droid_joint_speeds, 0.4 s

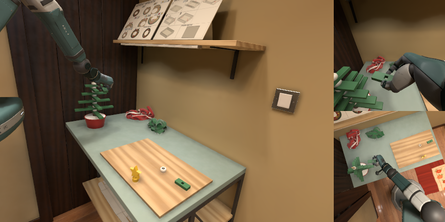R joints -45 26 120 -20 57, 458 448 292, -4 67 -74, 100 5 0, 12, tips 15 27 124, 16 63 125, 7 45 63. Torso joints 756. Base. Camera 413 -659 520, 35 88 -30, 93 -35 8

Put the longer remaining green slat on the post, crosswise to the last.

[-0.26, -0.12, -0.44, 0.61, -0.07, 1.00, 0.000, 0.000, 0.000, 0.000, 0.000, 0.000, 0.000, 0.000, 0.000, 0.000, 0.000, 0.000, 0.000]
